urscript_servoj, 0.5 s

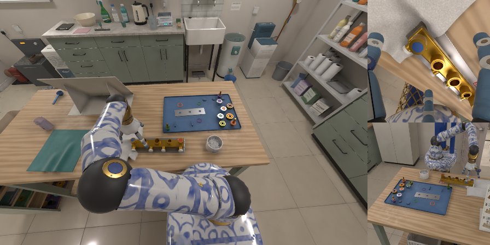R joints -93 56 -70 95 56 71 84, 378 373 974, 0 0 -100, 27 -96 0, 142, tips 0 -81 147, 70 40 148, -70 40 147. Torso joints 573. Base. Head -4 54. Camera 13 146 1588, 59 -4 -81, -7 -100 0
servoj([-1.6294, 0.9707, -1.2245, 1.6635, 0.9709, 1.2360, 1.4738])
rq_move(0)
set_thumb([0.000, -0.081, 0.147])
set_index([0.070, 0.040, 0.148])
set_middle([-0.070, 0.040, 0.147])
set_torso([0.573])
set_base([0.000, 0.000, 0.0000])
set_head([-0.0698, 0.9431])

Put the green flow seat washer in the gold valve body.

servoj([-1.6184, 0.9643, -1.2243, 1.6715, 0.9665, 1.2323, 1.4539])
rq_move(18)
set_thumb([0.000, -0.071, 0.146])
set_index([0.063, 0.036, 0.147])
set_middle([-0.063, 0.036, 0.146])
set_base([0.000, 0.000, -0.0006])
